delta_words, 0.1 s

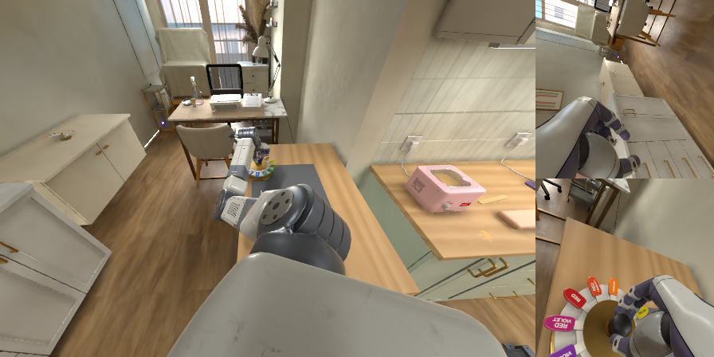R -47 554 758, -1 100 0, 43 0 90, 23, tips 15 28 124, 25 64 125, 7 66 125, -10 41 57, -22 41 51. L -511 316 -281, -57 82 2, 6 6 -100, 12, tips 15 -28 125, 16 -66 126, 7 -43 74, -10 -40 66, -22 -39 59. Base. Head -73 42. Camera 640, 0 67 74, 100 0 0

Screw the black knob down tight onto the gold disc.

R right 2 near 1 cw 3 tipright 1 close 15t505532487i496483494m498484494r499501499l500501499 L right 1 up 1 tipaway 0 close 1t500501500i500500500m500500500r500500499l500500500 B500500500 E501500
